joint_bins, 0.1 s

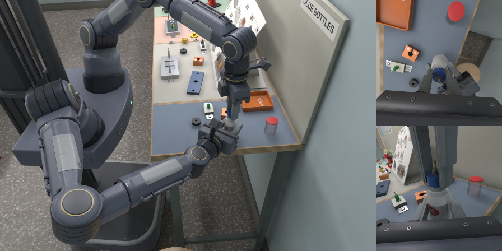R joints -119 -79 -116 103 3 17 73, 553 -100 44, 49 85 -17, 87 -50 0, 40. L joints -37 65 -5 49 -12 78 57, 548 -110 104, 0 1 -100, 32 -95 0, 27. Torso joints 486. Base. Camera 486 -771 681, -8 72 -69, 100 8 -3

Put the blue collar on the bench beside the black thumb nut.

128 128 128 128 128 128 128 75 125 129 120 127 135 128 167 49 128 128 128 128
